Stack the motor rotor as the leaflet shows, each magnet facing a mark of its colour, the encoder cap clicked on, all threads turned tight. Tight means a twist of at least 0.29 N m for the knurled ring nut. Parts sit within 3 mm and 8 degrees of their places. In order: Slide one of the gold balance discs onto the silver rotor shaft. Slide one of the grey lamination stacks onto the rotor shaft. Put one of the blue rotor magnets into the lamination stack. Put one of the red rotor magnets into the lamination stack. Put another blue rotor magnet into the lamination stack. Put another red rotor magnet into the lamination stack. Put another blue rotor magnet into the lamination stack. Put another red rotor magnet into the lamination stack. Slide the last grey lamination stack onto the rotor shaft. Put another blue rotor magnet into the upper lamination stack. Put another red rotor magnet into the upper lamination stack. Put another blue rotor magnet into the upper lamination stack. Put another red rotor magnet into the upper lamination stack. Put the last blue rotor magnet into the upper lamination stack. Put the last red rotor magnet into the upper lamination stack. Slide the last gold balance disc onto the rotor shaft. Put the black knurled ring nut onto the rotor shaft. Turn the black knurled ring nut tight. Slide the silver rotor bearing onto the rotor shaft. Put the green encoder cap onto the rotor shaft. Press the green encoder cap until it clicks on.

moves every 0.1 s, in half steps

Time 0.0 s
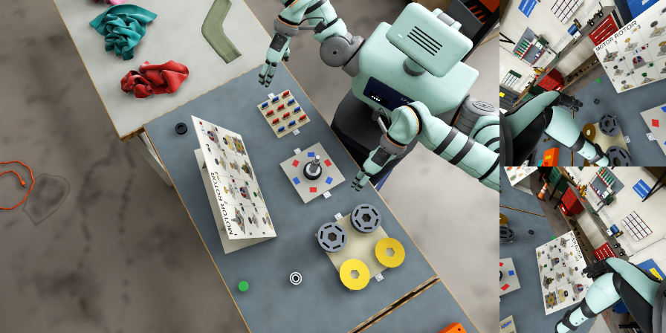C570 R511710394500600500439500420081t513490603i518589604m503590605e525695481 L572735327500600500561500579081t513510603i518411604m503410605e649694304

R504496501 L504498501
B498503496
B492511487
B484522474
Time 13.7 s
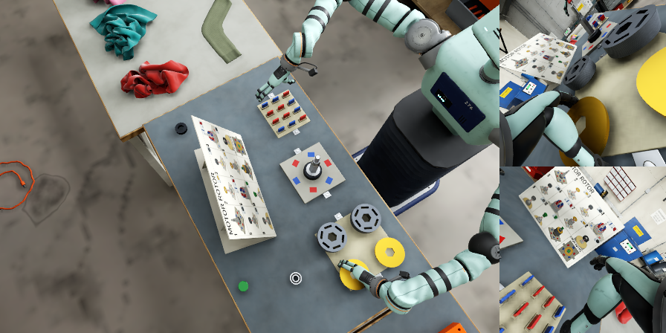C570 R514776418500600500413500450081t513469589i518610590m503610591e575733493 L578817264493600505580508441081t513518599i518406601m503408604e662766279

L502496501m500507501
L502494501i499508503m500508502
L502494501
hold
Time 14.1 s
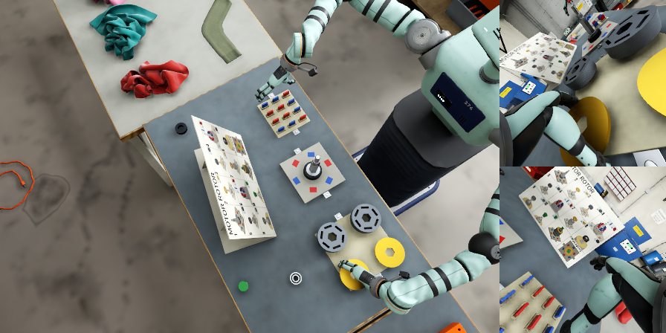C570 R514776418500600500413500450081t513469589i518610590m503610591e575733493 L578817264494600505580508441081t514515601i518406601m503409605e662765279

hold
Lt498494501i500510503
hold
hold
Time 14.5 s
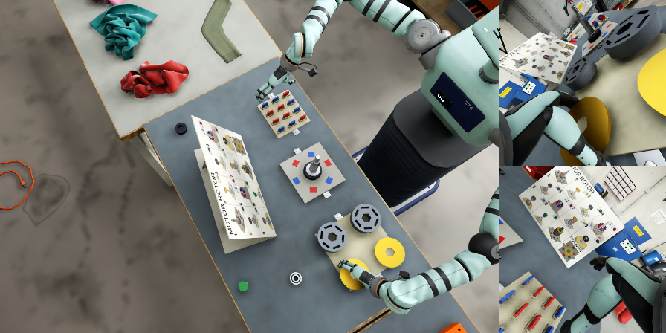C570 R514776418500600500413500450081t513469589i518610590m503610591e575733493 L578817264494600505580508441081t514514601i518407601m503409605e662765279

hold
L504494501t497495501m501508501
L504490501
L502486501
L501486502500500500500
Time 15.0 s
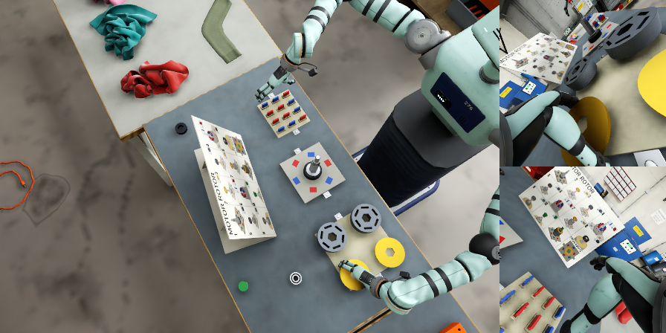C570 R514776418500600501413500450081t513469589i518610590m503610591e575733493 L578816264494600505580508441081t513514600i518407601m504409605e662765278

hold
hold
L504492501
hold
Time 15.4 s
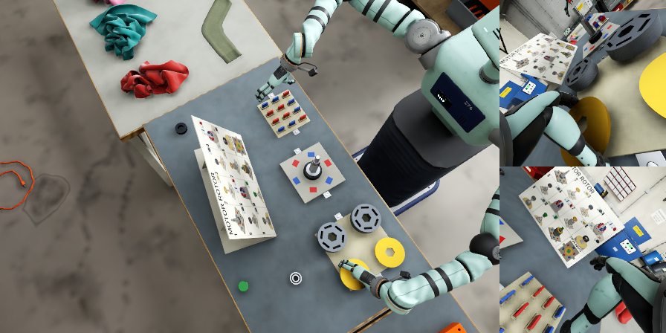C570 R514776418500600501413500450081t513469589i518610590m503610591e575733493 L578815264494600505580508441081t513514600i518407601m504409605e663765278

L503490503t498496501
L501476504500498500500
L499458512500496500500
L493442533500488500500
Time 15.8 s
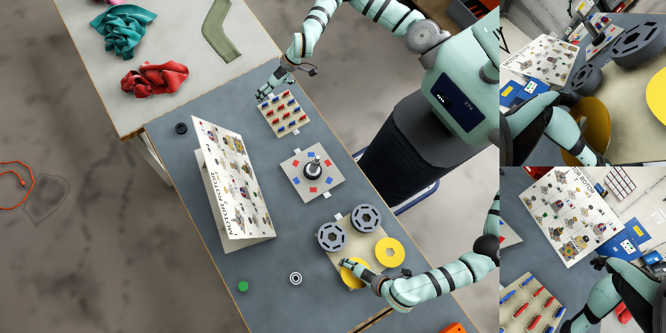C570 R514776418500600501413500450081t513469589i518610590m503610591e575733493 L577809266494600505582508443081t513515600i518407602m504409605e664763277

L485432554500480500500
L482426566499478502500
L480426573499476502500e508456488
L479426575500474500500
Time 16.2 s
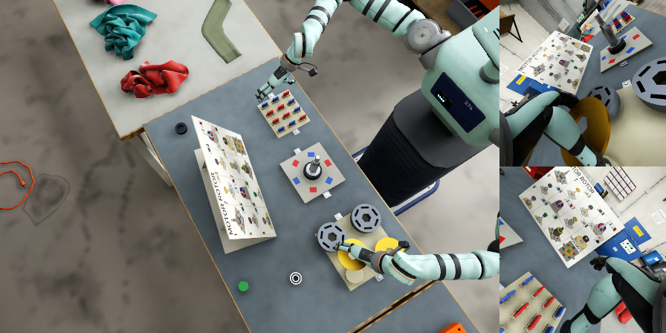C570 R514776418500600501413500450081t513469589i518610590m503610591e575733493 L572795281493600502591507459081t512515600i518407602m504409605e669755273

L478426573500474500500
L478428573502474501500
L479428575502474501500
L479430575500474500500
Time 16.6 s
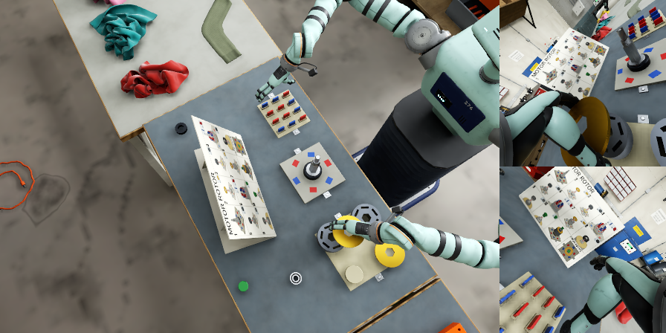C570 R514776418500600501413500450081t513469589i518610590m503610591e575733493 L567780297493600501597507478081t512515600i518407602m504409605e665744273

L477434577500474500500
L475444584502472501500
L473458590502472501500
L472476594500472500500
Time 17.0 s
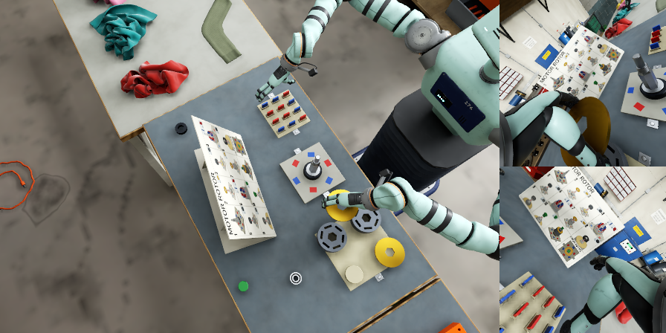C570 R514776418500600501413500450081t513469589i518610590m503610591e575733493 L560770315493600499600507499081t512515600i518407602m504409605e654736279

L471490596500472500500
L471502596500472500500
L474512594499472502500t500496501i499509503m500508501
L474514594499474502500
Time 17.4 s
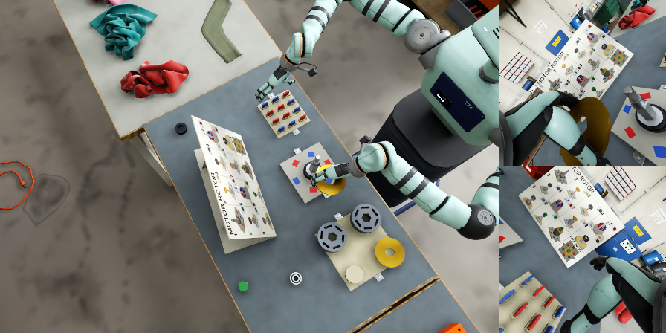C570 R514776418500600501413500450081t513469589i518610590m503610591e575733493 L553772337494600497598507520081t513515600i518408602m504410605e638732291

L472514592500474500500
L477512583500476500500
L483510570501482502500
L488506551501486502500
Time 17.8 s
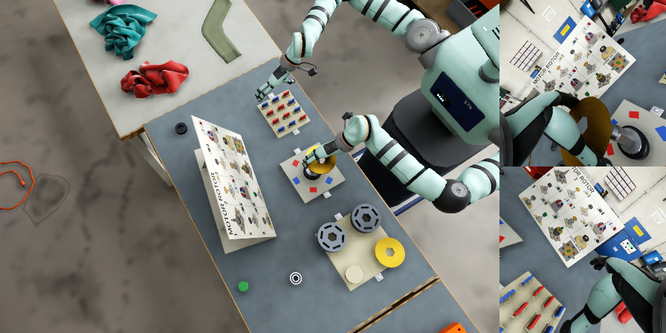C570 R514777419500600500413500450081t513469589i518610590m503610591e575733493 L547776354494600496593507536081t514516600i518408602m503410605e626731308

L493502531500490500500
L498498514
hold
Lt497495502m501507501
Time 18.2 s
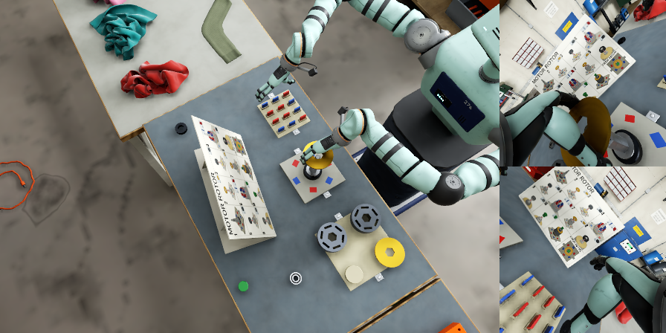C570 R514776418500600500413500450081t513469589i518610590m503610591e575733493 L546777357495600495592507539081t514516600i518408602m503410605e623731314

L504494499
hold
hold
L504494499
hold
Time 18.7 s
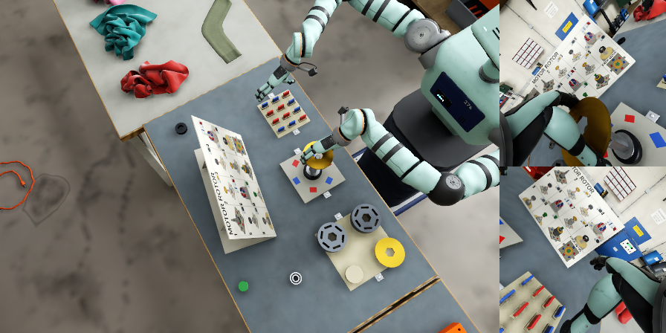C570 R514776418500600500413500450081t513469589i518610590m503610591e575733493 L546777357494600495592507539081t513516600i518408602m504410605e623731313

L505494497
hold
hold
hold
L504510499
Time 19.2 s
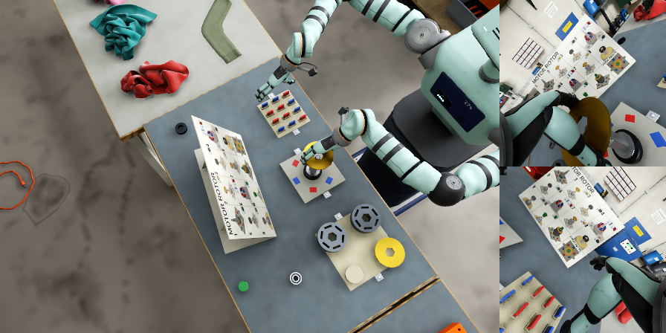C570 R514776418500600500413500450081t513469589i518610590m503610591e575733493 L546777357494600495592507539081t513516600i518408602m504410605e623731313

L504526499501502498500
L504540499
L504546499
L504540499
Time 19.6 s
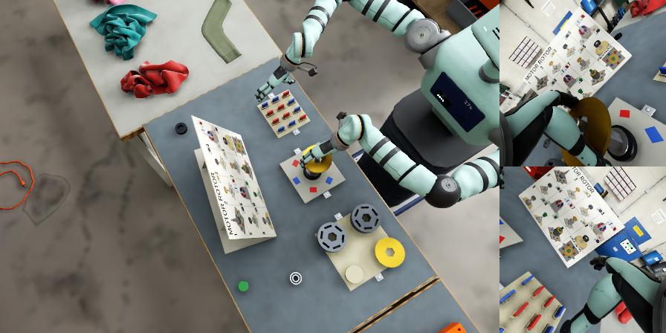C570 R514776418500600500413500450081t513469589i518610590m503610591e575733493 L547786356496600496592506538081t513516600i518408602m504410605e623737313

L504530501
L504522499
L504512499
L504508499
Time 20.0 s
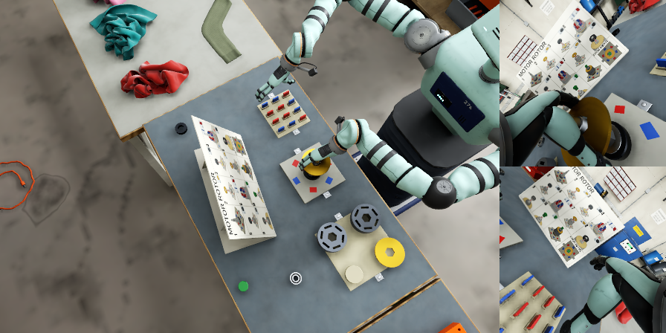C570 R514776418500600500413500450081t513469589i518610590m503610591e575733493 L547792357495600496592506538081t513516600i518408602m504410605e623740313

L502506499
L502506499
L504504499501500502500
L502502499509500505500
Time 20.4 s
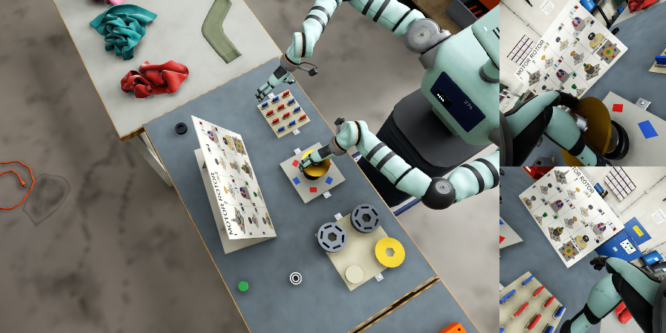C570 R514776418500600500413500450081t513469589i518610590m503610591e575733493 L547794357495600496592506538081t513516600i518408602m504410605e623742313

L502500499517500507500
L505502497524500511500
L505506495530500512500
L505508495530500512500t499494501e522528465
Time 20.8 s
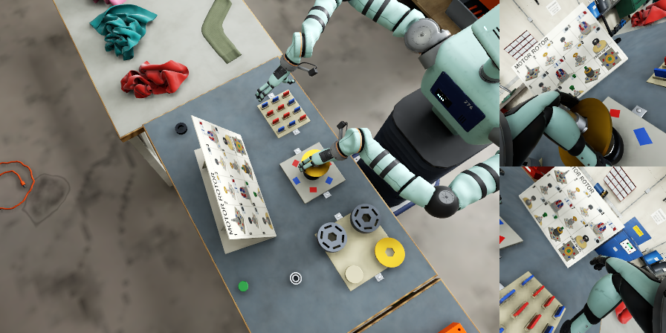C570 R514776418500600500413500450081t513469589i518610590m503610591e575733493 L546795357489599513592506539081t513517600i518408602m503410605e626746307

L505514495530500512500e523530469
L505530497525500513500e521542477
L507548498520500512500
L506564500516500509500t499490503i499506502m499503500
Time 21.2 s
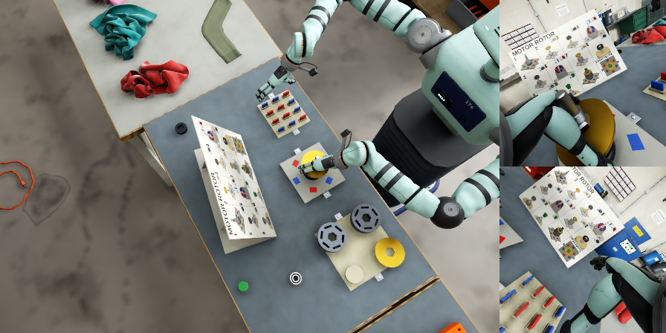C570 R515776418500600500413500450081t513469589i518610590m503610591e575733493 L547800357481593531592505540081t515516600i519408602m504411605e631753301

L502554501512500508500
L504536499509500507500
L502526501
Lt498493502i498509503m501506501
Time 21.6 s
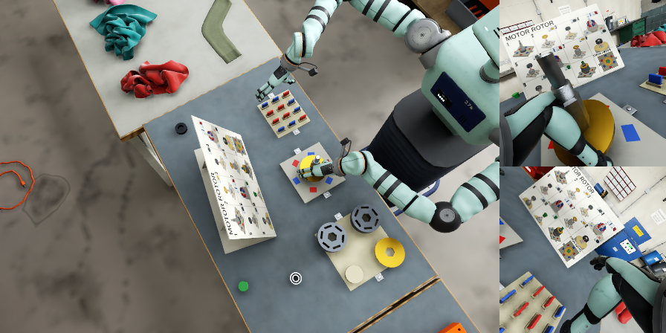C570 R514776418500600500413500450081t513469589i518610590m503610591e575733493 L547809357478590538592506540081t515514601i519407602m503410605e634761301

L502504501
hold
hold
Lt498495502i499507502m500504501
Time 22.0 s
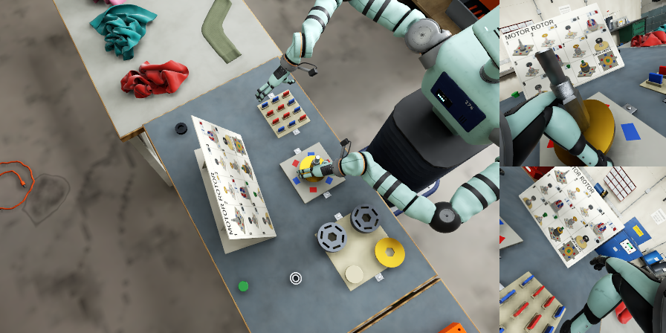C570 R514776418500600500413500450081t513469589i518610590m503610591e575733493 L547809357478590538592506540081t515515601i519407602m504410605e634761301

L502500501t499498501i499502501m500501501
L502498501t500500499i500499500m500499500
Lt500500499i500499499
L502494501t500501499i500498499m500499499
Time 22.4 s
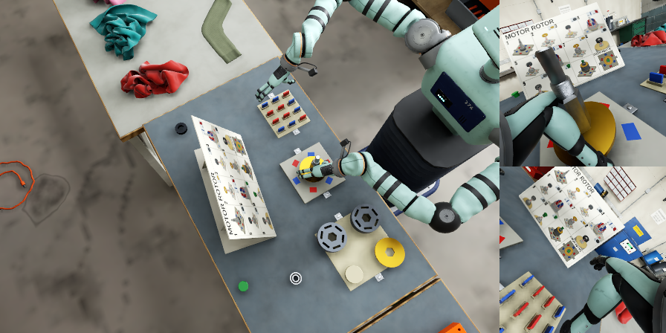C570 R514776418500600500413500450081t513469589i518610590m503610591e575733493 L547810357478590538591506540081t515517600i519406602m504408605e634762300

L504492499t500502499i500497498m500498499
L508478494t499504498i500494496m500493496
R505494497t499502502i500498502m500497502 L510460486t499506496i499495496m500492493
R511486489498502499500t499508507i500492507m500492507 L517444478t499504497m500491493
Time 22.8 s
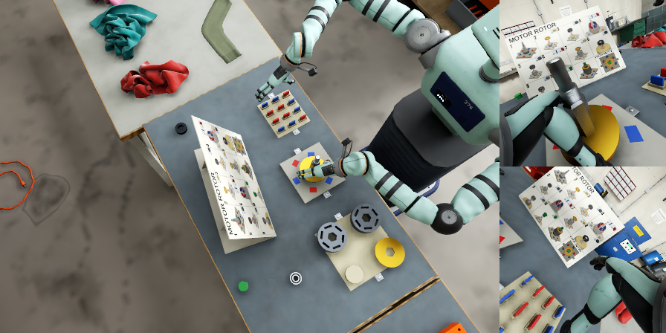C570 R514776418500600500413500450081t513469590i518609590m503610591e575733493 L547805355478590538591506540081t515521598i519401598m504402601e635759298

R518480474494502498500t500511509i500488509m500489509 L519436470t498499500i499502501m500499499e513456468
R531484446490504497500t500507506i500498501m500501500 L518440459502502499500t500497502m500502502e520456464
R547492422489506495500t500507503i500495502m500498500 L516452444506504500500e530466460
R555496405485506494500t500497497i500497502m500496503 L517476416508510500500t501498501
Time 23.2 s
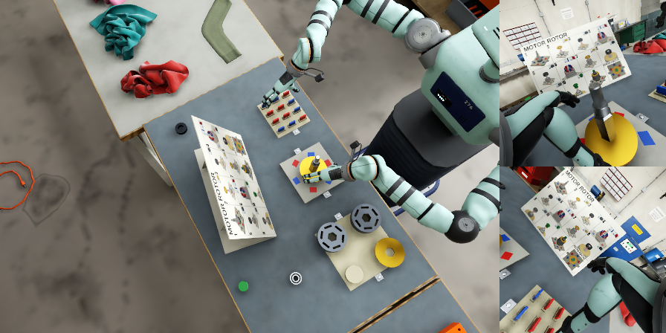C570 R521774407502600494412499453081t513479598i518602596m503605596e572734489 L551793346478589540592505539081t514520598i518402599m504401600e640750290

R562498397483508493500t500499499m500495504 L520500389510514501500
R564496395483508493500t500499500i500498502m500496503 L522516382515514500500
R562496395481508493500t500501501 L522524382515514500500
R560500394481508495500t500503502 L521526381512514501500t499500500
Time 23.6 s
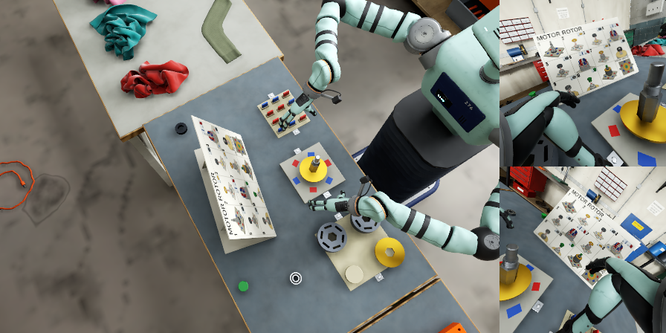C570 R534774384507598481409498459081t513479597i518598599m503599600e564738476 L555796322483585550596502529081t514519598i518403599m504402600e654750279

R558506396481508495500t500507502i500494502m500496501 L521526381512514501500t498500500
R552514394481508493500t500499500i500499500m500499500 L519528385512514501500
R546524393481508493500t500499500i500501499m500501500 L519526393510514501500
R538534394481508493500t500499500i500503499 L517522409510512501500
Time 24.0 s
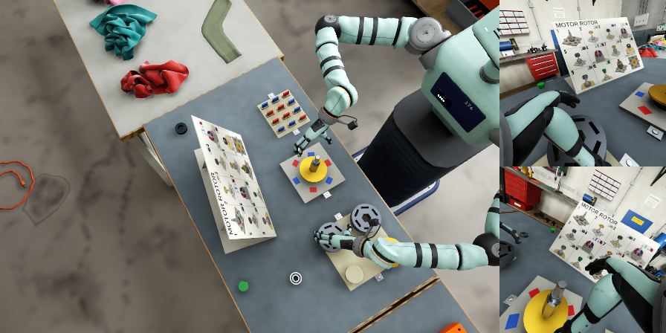C570 R545777359510594467406498465081t513481599i518596600m503597600e559746457 L559802296488580559598500519081t513519598i518403599m504402600e661759278

R531544396481508495500m500501500 L513518431508510502500
R526550397481508495500 L510518463504506501500
R522554398481508495500 L505518489502504501500
R522556398481508495500 L502508499
